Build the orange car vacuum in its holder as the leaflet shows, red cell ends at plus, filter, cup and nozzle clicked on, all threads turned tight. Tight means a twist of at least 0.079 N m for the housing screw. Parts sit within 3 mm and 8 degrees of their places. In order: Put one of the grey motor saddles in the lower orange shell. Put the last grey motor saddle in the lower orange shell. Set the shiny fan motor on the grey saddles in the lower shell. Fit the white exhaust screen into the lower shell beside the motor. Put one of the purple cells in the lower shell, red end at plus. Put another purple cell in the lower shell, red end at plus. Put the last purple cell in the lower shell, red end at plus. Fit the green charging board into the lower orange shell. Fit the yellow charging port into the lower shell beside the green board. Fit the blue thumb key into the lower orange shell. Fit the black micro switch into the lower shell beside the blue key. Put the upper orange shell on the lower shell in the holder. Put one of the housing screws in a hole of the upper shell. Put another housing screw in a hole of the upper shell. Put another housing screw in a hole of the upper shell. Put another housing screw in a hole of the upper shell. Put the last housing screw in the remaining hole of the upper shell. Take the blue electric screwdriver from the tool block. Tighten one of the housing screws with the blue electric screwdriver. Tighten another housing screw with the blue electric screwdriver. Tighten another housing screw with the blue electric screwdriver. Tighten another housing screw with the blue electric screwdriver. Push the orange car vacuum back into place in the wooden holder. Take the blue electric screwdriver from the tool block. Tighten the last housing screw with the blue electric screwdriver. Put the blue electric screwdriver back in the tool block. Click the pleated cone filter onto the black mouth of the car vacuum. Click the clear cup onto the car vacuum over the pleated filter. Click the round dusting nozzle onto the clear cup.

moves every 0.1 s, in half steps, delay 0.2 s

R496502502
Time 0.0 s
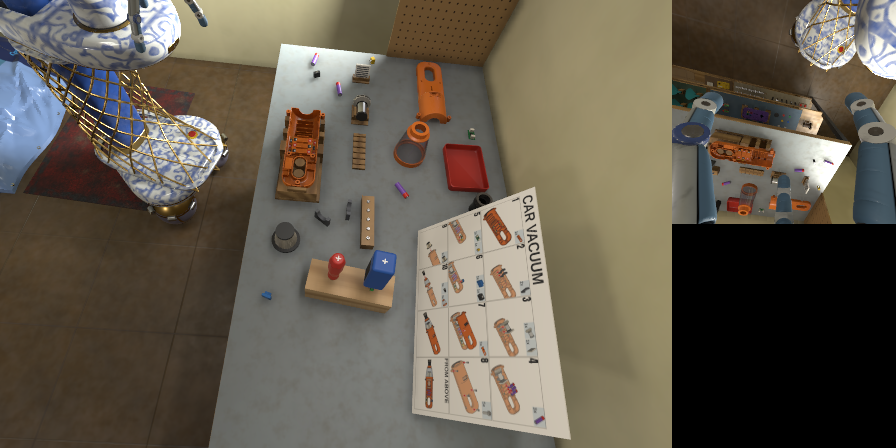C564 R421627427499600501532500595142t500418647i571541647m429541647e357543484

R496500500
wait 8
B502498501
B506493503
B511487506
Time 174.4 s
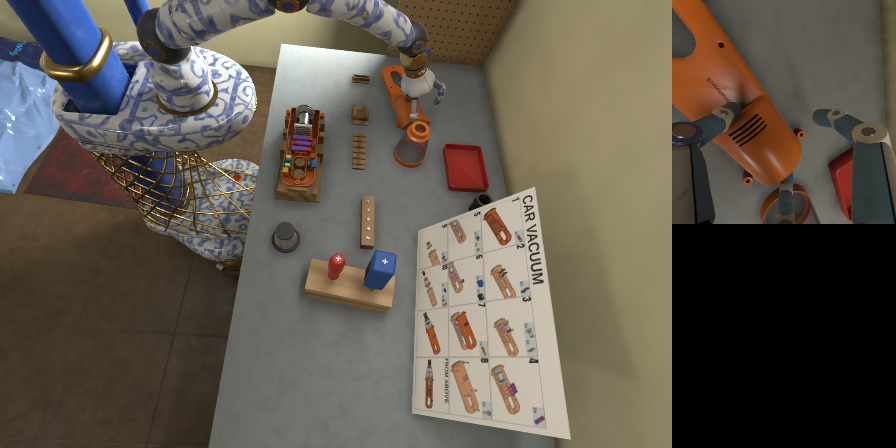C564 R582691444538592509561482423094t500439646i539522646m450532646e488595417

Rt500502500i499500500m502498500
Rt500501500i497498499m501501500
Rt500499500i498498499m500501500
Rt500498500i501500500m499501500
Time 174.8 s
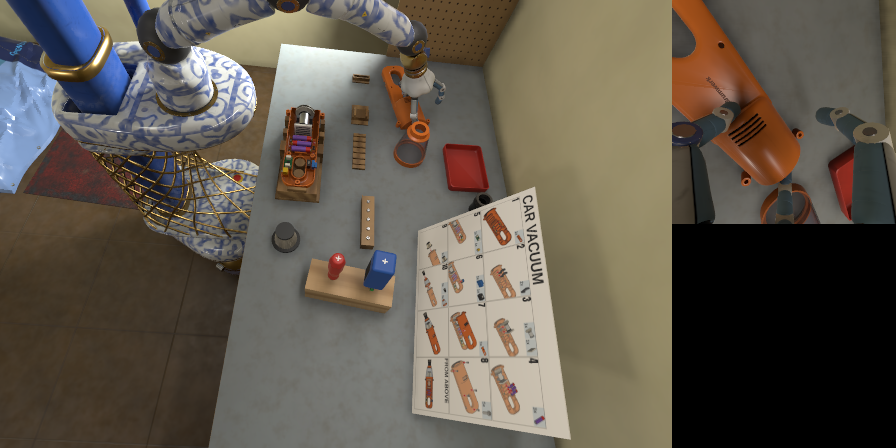C564 R582690444538592509561482423098t500438646i542524647m448532646e488595417

Rt500498500i502501500m498501500
Rt500495500i507504500m495502500
Rt500494500i514508500m491503500
Rt500497500i516509500m494501500
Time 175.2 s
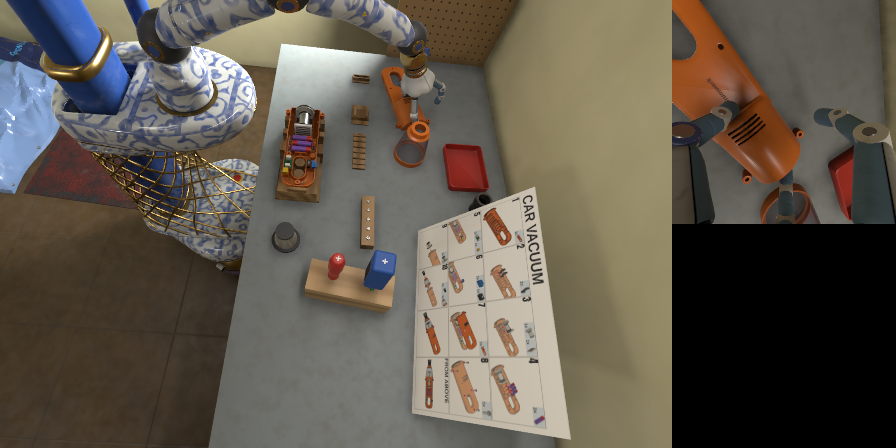C564 R582690444538592509561482423099t500436646i541523646m448534646e488595417

Rt500501500m498499500
Rm502497500
hold
hold
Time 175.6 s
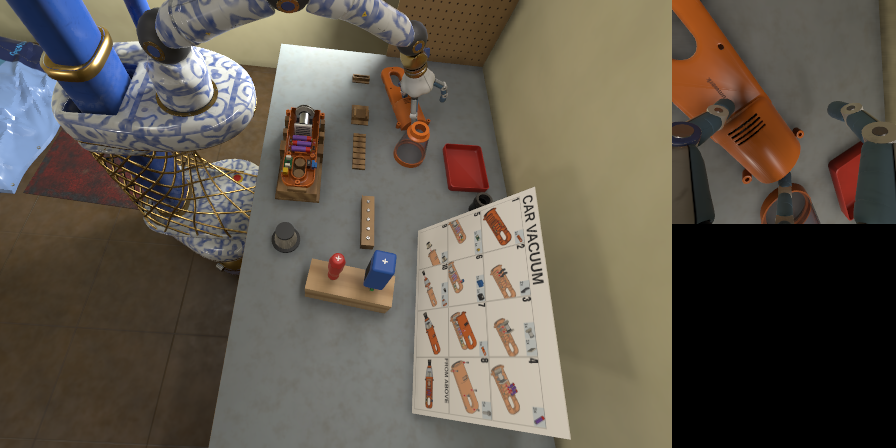C564 R582690444538592509561482423118t500432646i556532646m441535647e488595417

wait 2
R498496500
R498490498
R496482498
R494476499
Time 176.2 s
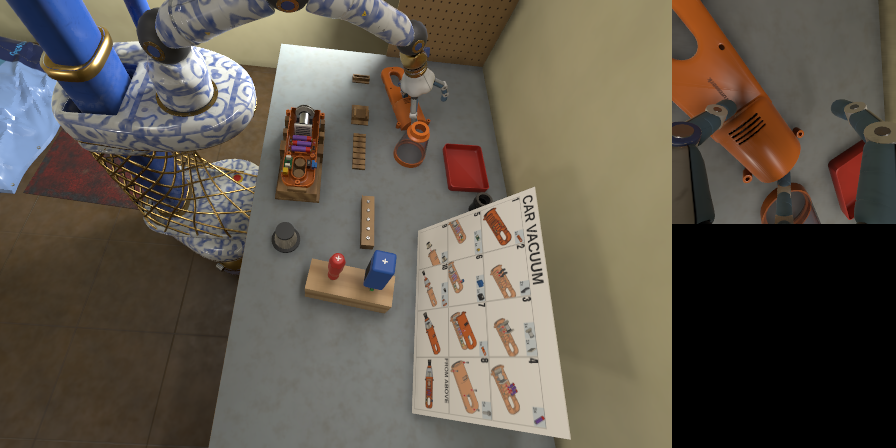C564 R582690444538592509561482423116t500433646i557533646m443533646e488595417

R494476499
R494480499
R496490498
hold
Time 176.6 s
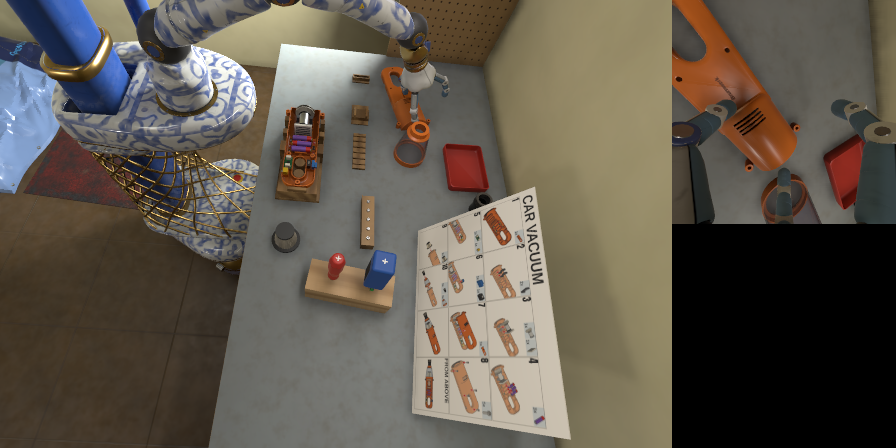C564 R581685444539592509561482423116t500433646i557533646m443533646e486592417

hold
R500496500
R500490500
R500482500
R500476500
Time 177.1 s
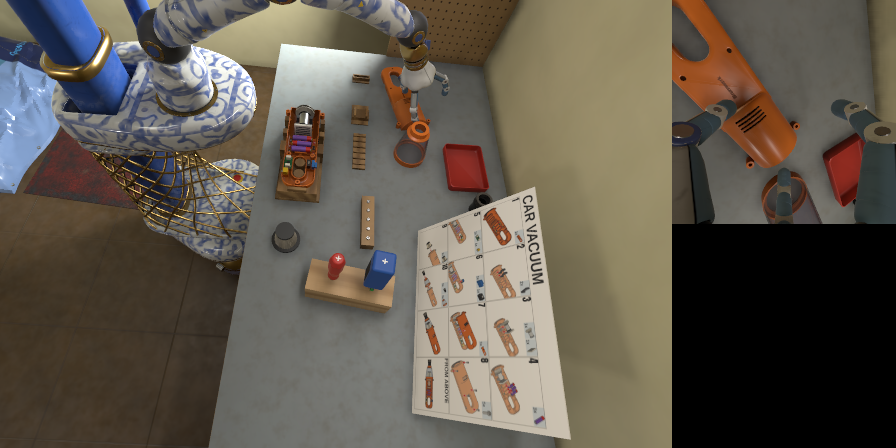C564 R580684444538592509561482423116t500433646i557533646m443533646e486591417

R500480500
R500488500
hold
R500498500
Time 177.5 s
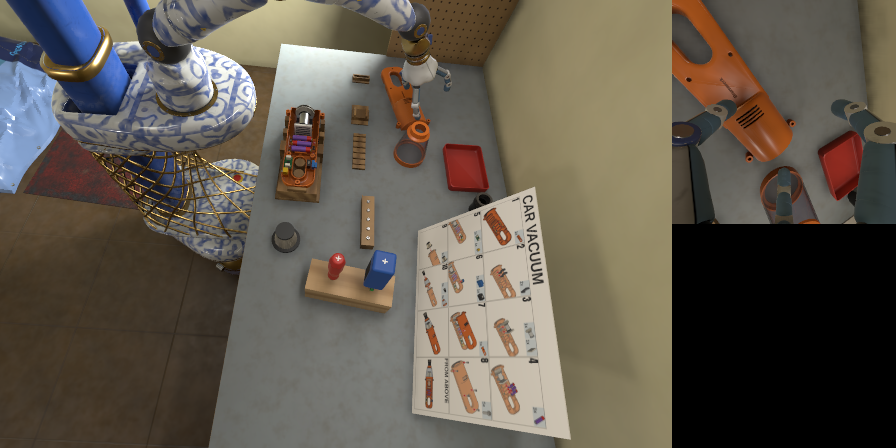C564 R581680444538592509561482423116t500433646i557533646m443533646e484589417

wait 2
Rm499500500
Rt500495501i504503501m496502501
Rt500490501i509505501m491505501
Rt500488500i512507500m489507500
Rt500490500m491505500
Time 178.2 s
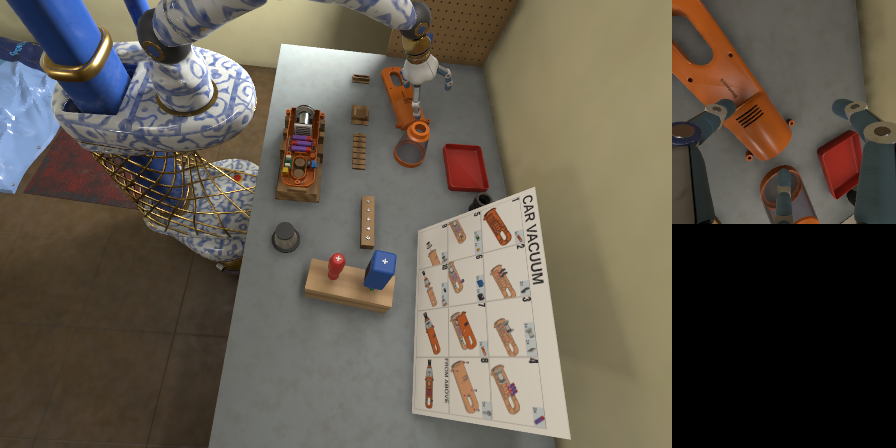C564 R581679444538592509561482423122t500431647i560534647m440535647e484589417

Ri505503500
Rt500497500m498501500
hold
hold
R499498506505510506500t500505500i495498500m504498500
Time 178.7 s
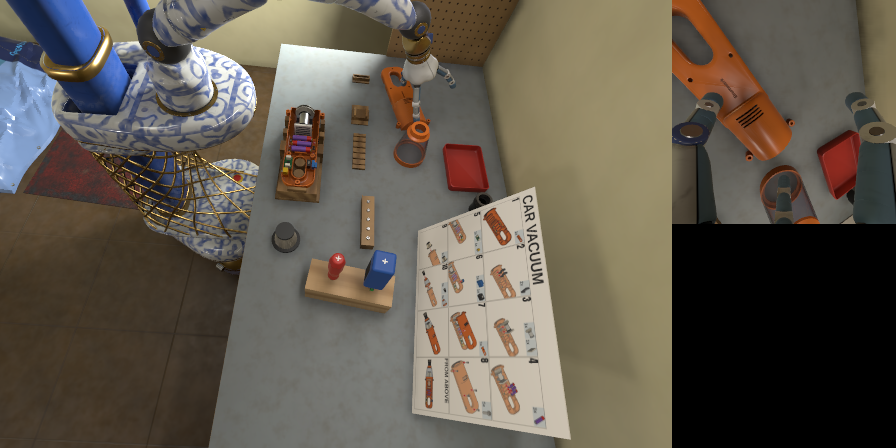C564 R581679444538592509561482423142t500418647i571541647m429541647e484589417

R497498512507520511500
R497498523508534517500t500505500
R495496531511548525500t500503499i497498499m503498499
R496494535511556527500t500503500m503498500
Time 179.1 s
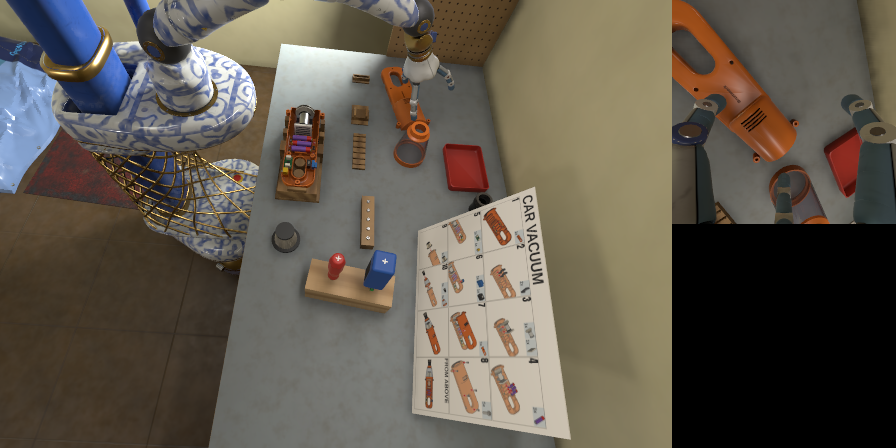C564 R580679446534594509553489416139t500422647i566539647m433539647e485590418

R494496533509556525500t500503501i495497501m505497501
R494496533505556526500t500518503i476486503m523486503
R494498535503558526500t500502501i495497501m505497501
R496506535501558524500t500514501i482489501m518489501
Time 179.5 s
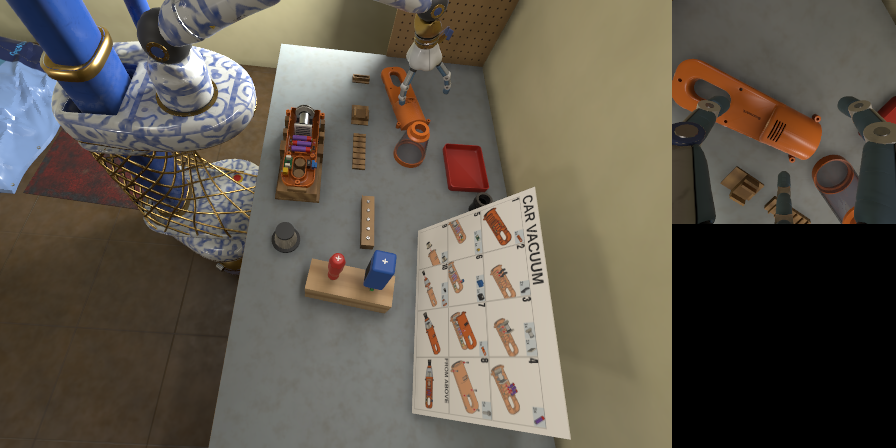C564 R578678453518598505515502401129t500426647i562536647m437536647e490595428

R495516531498552522500t500491497i513507497m488507497
R496528521498534514500t500493498i512507498
R497534508499514506500
R498526500
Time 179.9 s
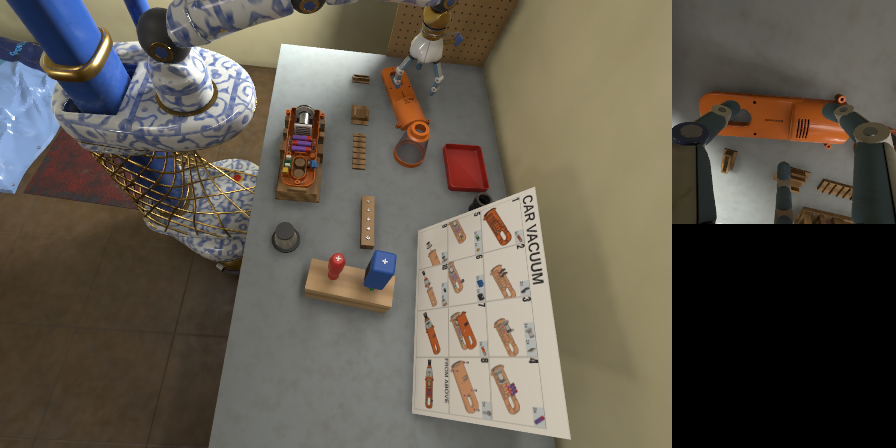C564 R577681459501600501475501403110t500434648i553531649m447530649e496609439

R500514500500502500500
Rm499501500
hold
hold
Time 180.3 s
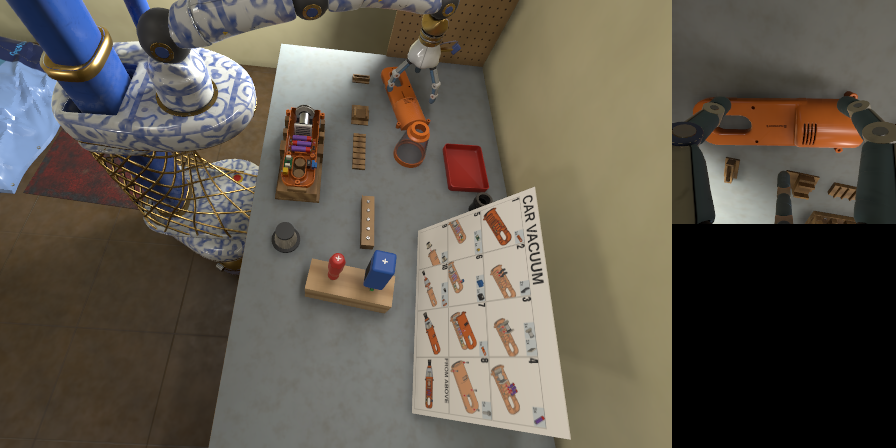C564 R576685460500600501471500404130t500427647i563537647m437536647e497613441

hold
R500510500
R498522502
R498536502
R498544500498500500500
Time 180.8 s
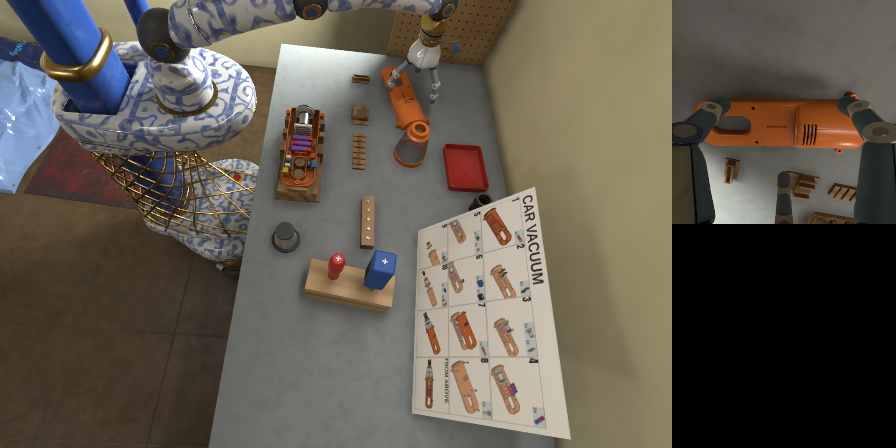C564 R576686460500600501471501404131t500427647i563537647m436537647e497613441

R498544500
R500534500
R500522500
R500514500
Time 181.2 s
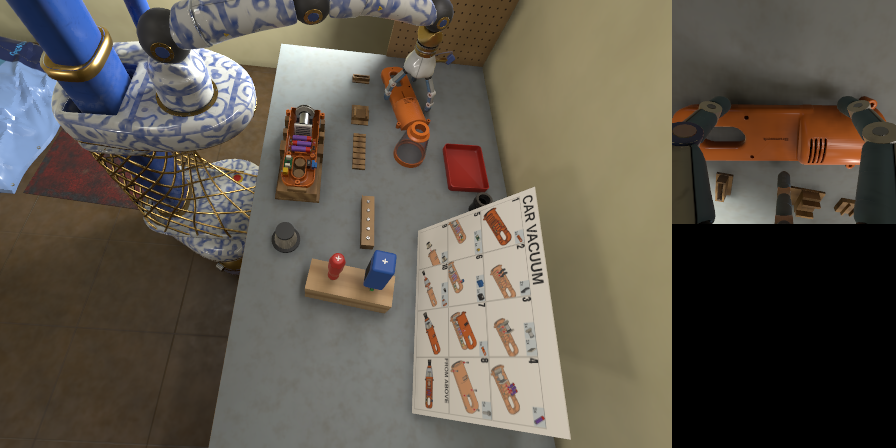C564 R576695460499600500471499404131t500427647i563537647m436537647e498616441

hold
hold
hold
Rt500506500i496498500m505497500
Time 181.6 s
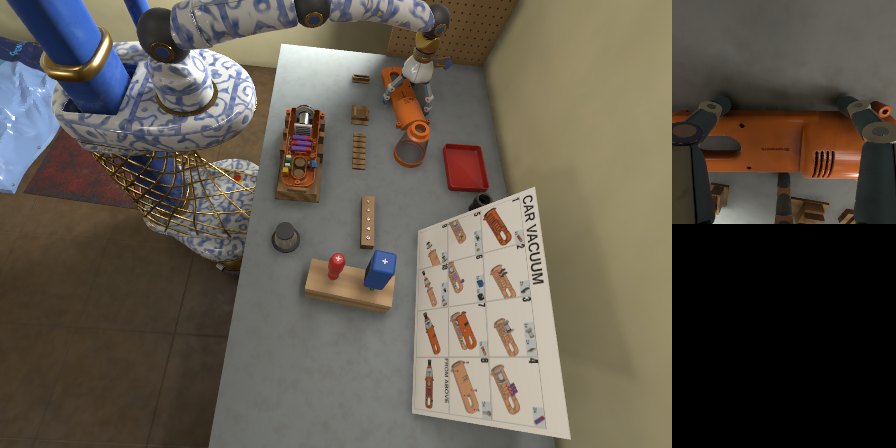C564 R576698460500600500471500404131t500427647i563537647m436537647e499618441

Rt500512500i491495500m510494500
Ri491494500m510494500
Rt500508500i491495500m510495500
Rt500499500i497498500m501500500
Rt500492500i496498500
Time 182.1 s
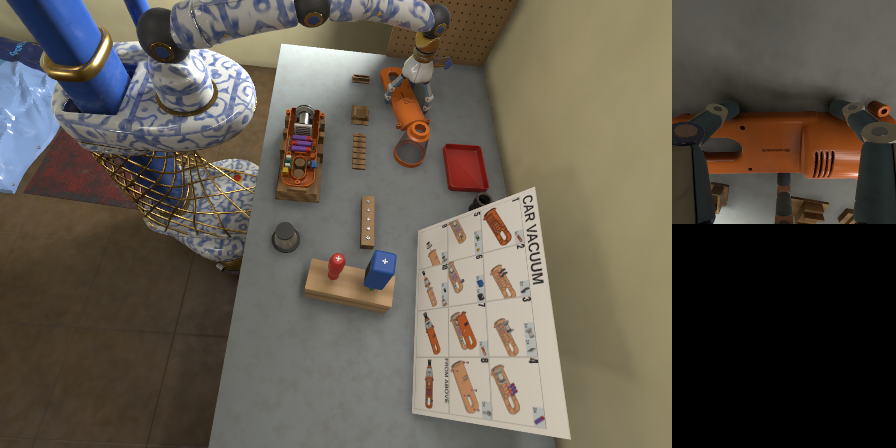C564 R576698460500600500471499404112t500437647i556532647m444533646e499618441

Rt500496500i499500500m502499501
Rt500505500i490495500m511493501
Rt500515501i482490500m520488501
Rt500519501i476487499m526485499
Ri479491499m527485499
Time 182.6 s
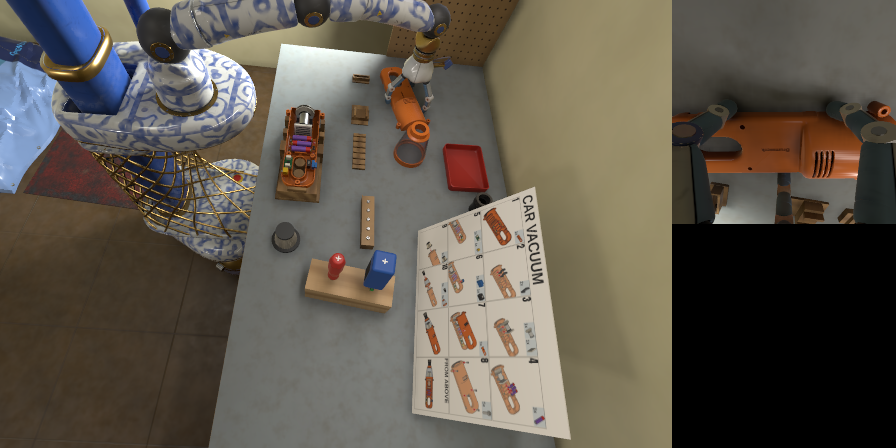C564 R576698460500600500471499404109t500435647i552529647m444532647e499618441

Rt500516499i480496498m531482497
R500500500i480500498m528483498
R500494500m528482498e501502492
R500484500t500508500i483504499m524483499
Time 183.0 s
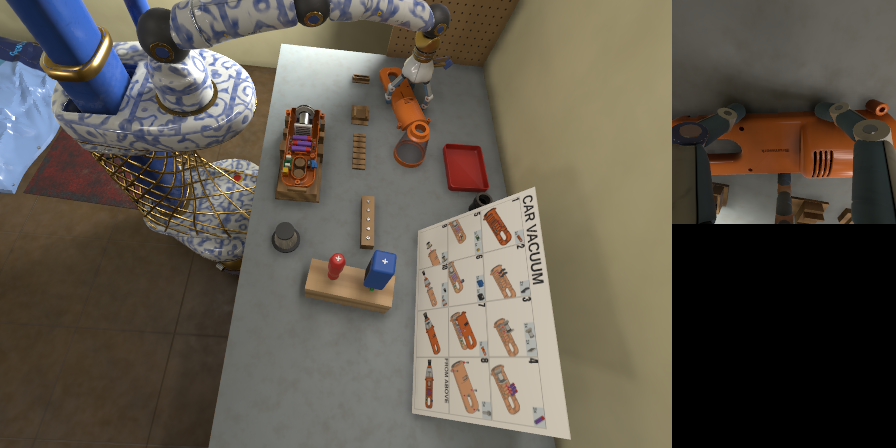C564 R576698460500600499471499404098t500444648i546520647m445533646e499618441

R500470498t500503500i488508499m519486500
R491458495500492500500t500499500i492508499m516489500
R479448488500478500500t499497500i497508500m514491501
R466446482500464500500t499496500i500507500m513493501
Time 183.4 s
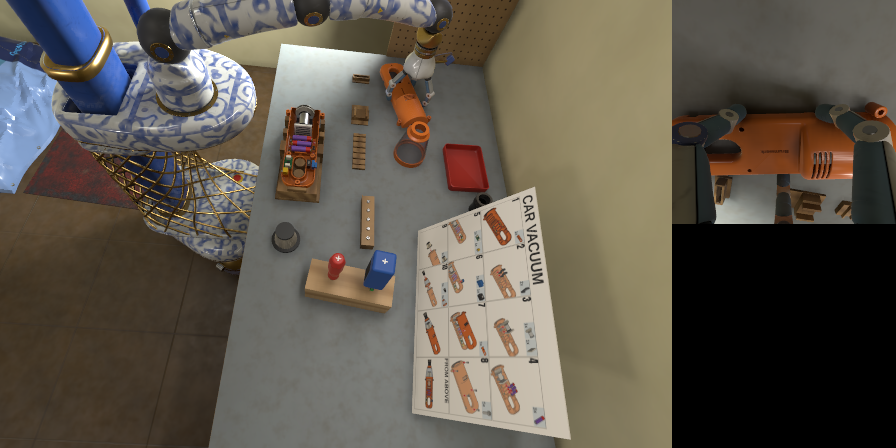C564 R576694460500600500472500404098t500444647i545523647m442532646e498616440

R453454475500452502500i502507500m512494501
R446462470500442502500t500498500i501503500m511496501
R444468468500438502500t500501500i497500500m513494501
R442472470500440502500t500506500i490496500m517491501
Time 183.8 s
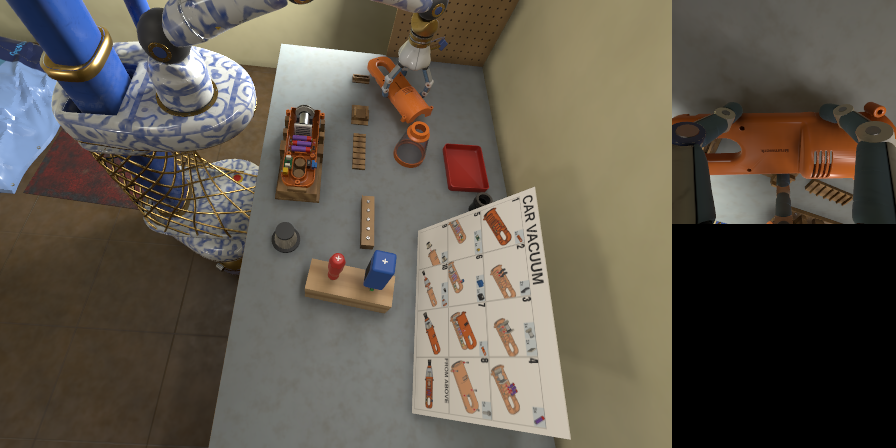C564 R568684455500600500502500400104t500440647i548526647m443532646e493601434

R442474470500440502500t500513499i481493498m524486499
R442472468500438502500t500516499i477492497m527483498e459452456
R442472468500438502500m528483498e457456457
R442472468500438502500t500509500i486501499m524485499e455460461
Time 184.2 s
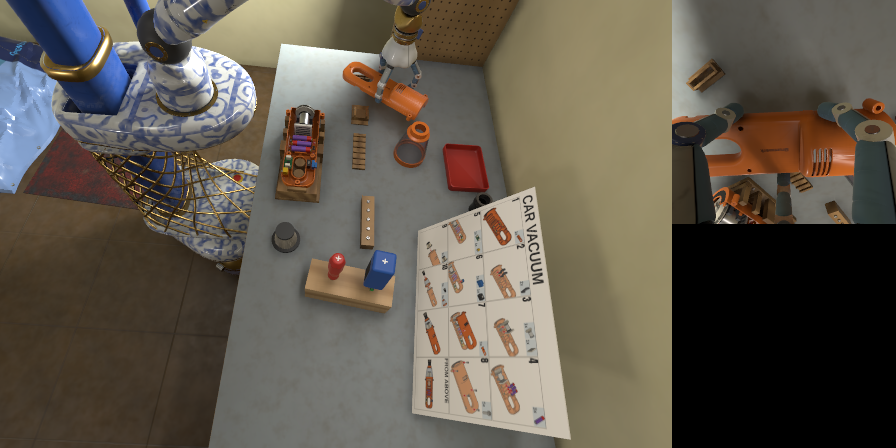C564 R555677449501600500546500411099t500443647i546521647m444532646e484586425

R442472470498438502500t500503500i494509500m519487500e454464467
R442474468498438502500t500500501i497512501m514489501e452464469
R442478466500440502500t500498501i499512501m512490501e452466469
R441480462500440504500t500497500i501510500m510491501e448468470
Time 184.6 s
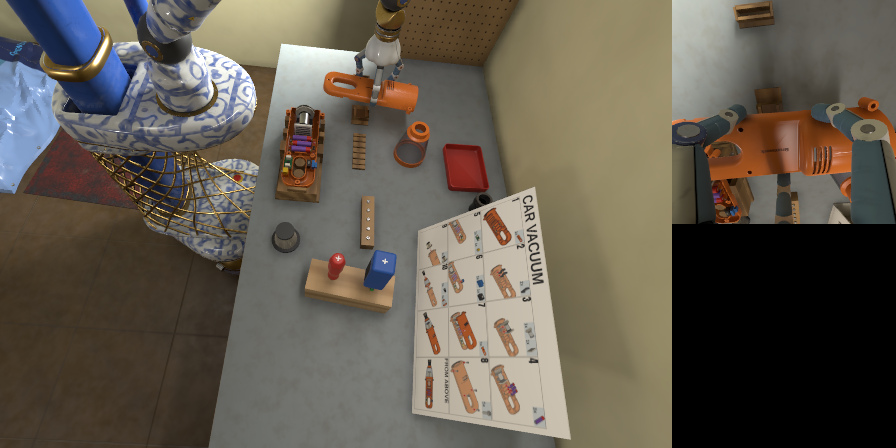C564 R543671442501600500582499442096t500444647i543518646m444532646e473577417

R437484457500440504500t500497500i501508500m510493501e447472472
R437488455500440502500t500498500i502504500m508496501e443472472
R436492451500442502500t500503500i503499500m504500500e443474476
R434498449498442502500t500502499i505500499m499504499e441476480
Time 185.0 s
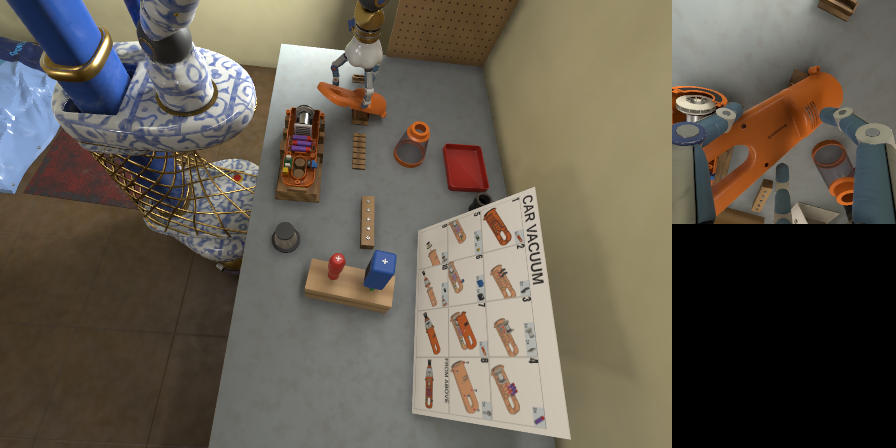C564 R530667433500600500599500484096t500440647i544529647m451526647e461569410

R434500447498444502500
R431498445500444502500m498502500
R432498447500442504500
R434500447500442502500i501500500
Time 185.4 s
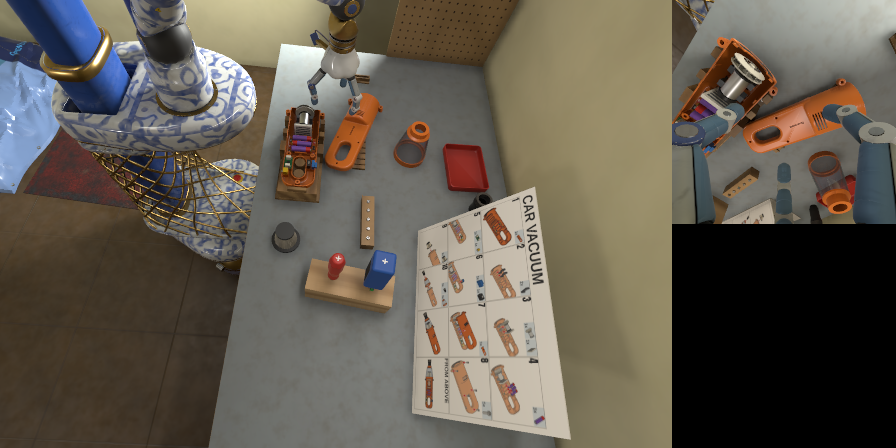C564 R515667422501600500596499528098t500442646i549529646m451529646e448563406

R434500447500444502500e441486499
R434502447498444502500e444490500
R436506447498444502500
R447516458500456502500
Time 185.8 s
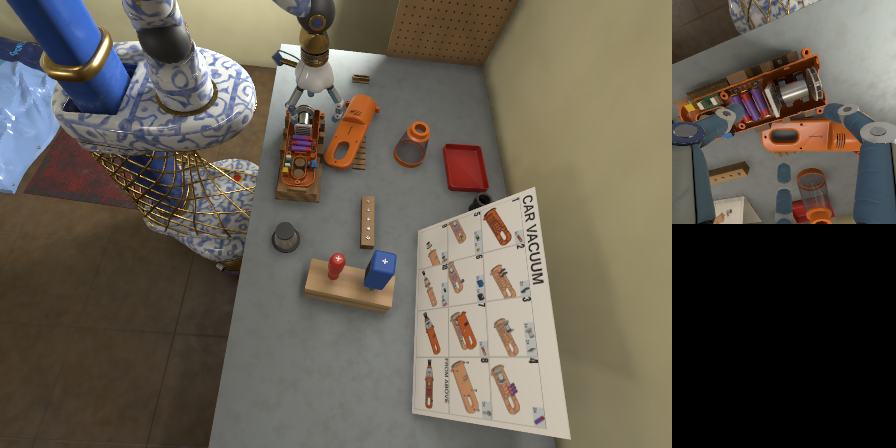C564 R501666410501600500575499566100t500442646i550529646m450529647e434559406

R469526477500476502500
R489528491500490502500
R498518496498496502500
R498506498
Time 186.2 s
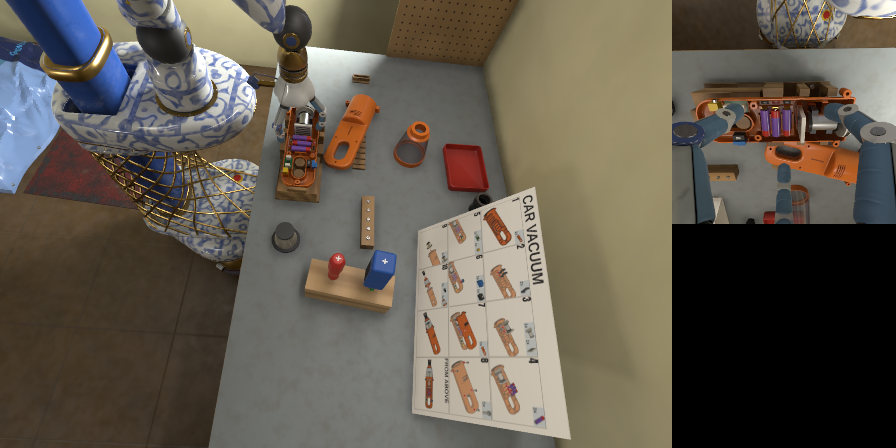C564 R491671403500600501554499584100t500442646i550529646m450529647e426558405

hold
hold
hold
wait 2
R506498503500488498500t500495500i504503500m495503500
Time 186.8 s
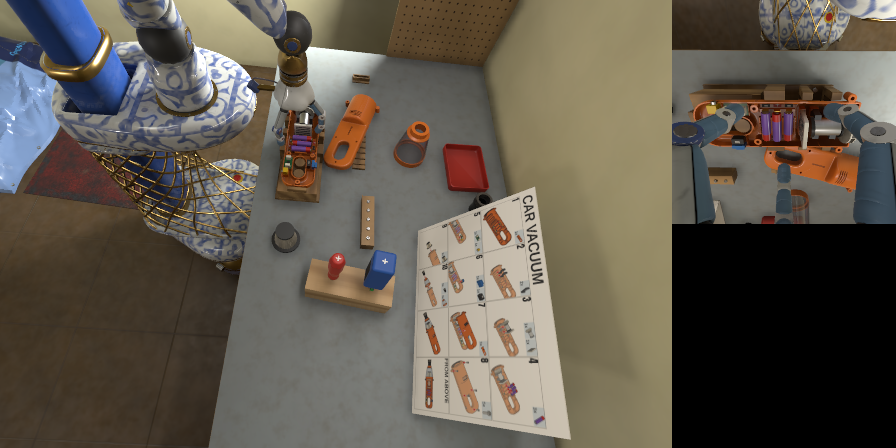C564 R491672402500600500554500584100t500442646i550529646m450529647e427559403

R513496507500474498500t500489500i509506500m490505500
R519494510500458498500t500485500i513508500m487507500
R528494515500444496500
R530492517498436496500
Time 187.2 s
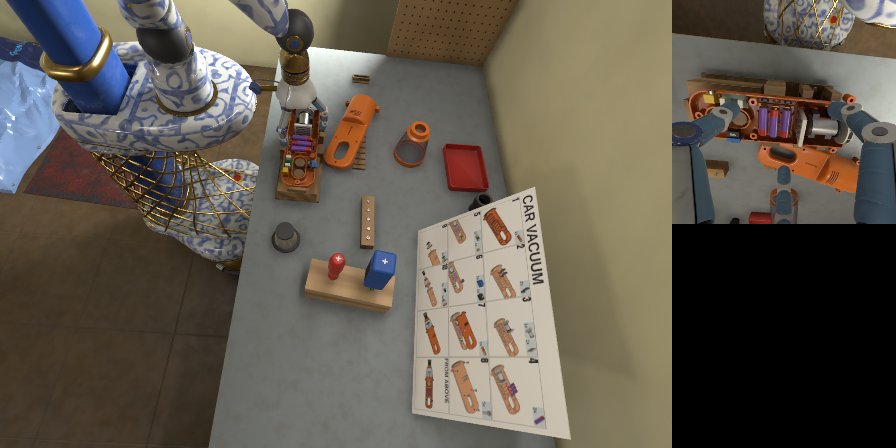C564 R493672403501600500542500591114t500435646i556532647m444532647e427560402

R532492517498434496500
R532492517498436496500
R530492517497436494500
R530492517495434494500
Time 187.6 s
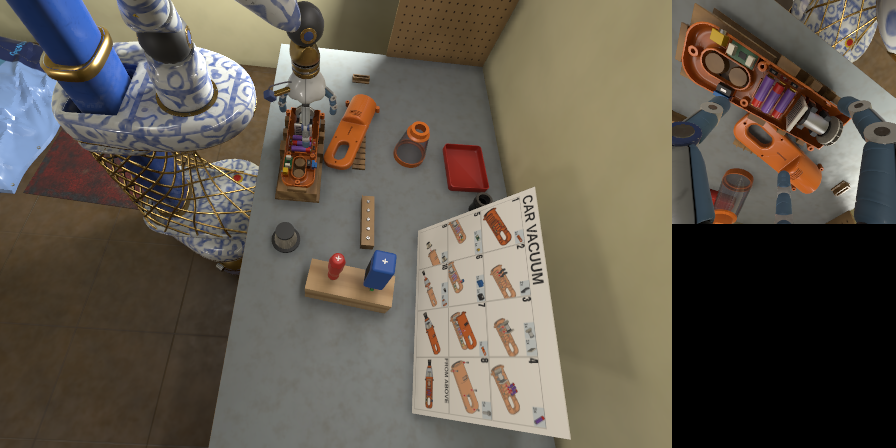C564 R500670407504600499495501600130t500426646i563537647m437536647e430563396

R532492517494436497500e520524464
R532494517494436497500e522526465
R532498517495436494500
R530500517493436495500
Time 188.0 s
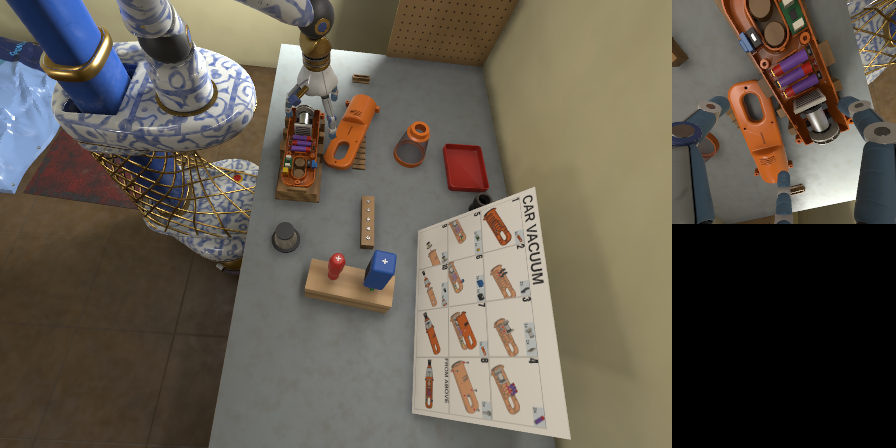C564 R507668411507600498448505585131t500426646i564537646m437536647e433567388

R530502517494436497500
R530506517492438497500
R532508517491438495500
R532510517491436495500
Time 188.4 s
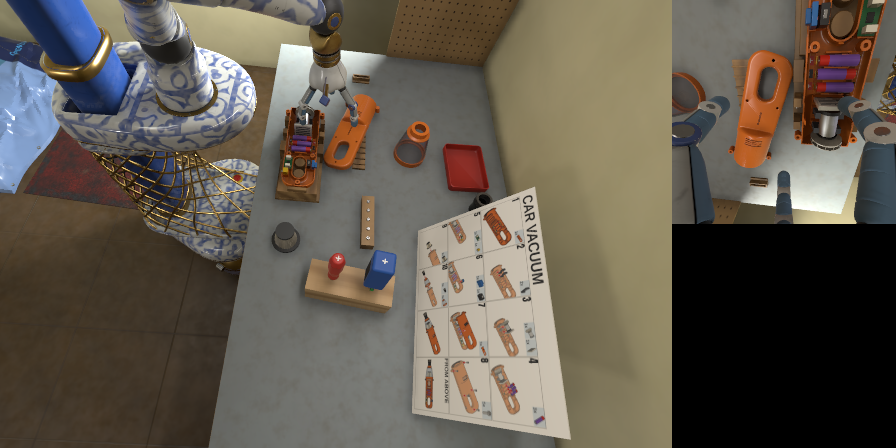C564 R513669414511599498414510550131t500426646i564537646m437536647e439573382

R530512517492436497500
R530512517490436497500
R530512517490436497500
R532512517489436495500
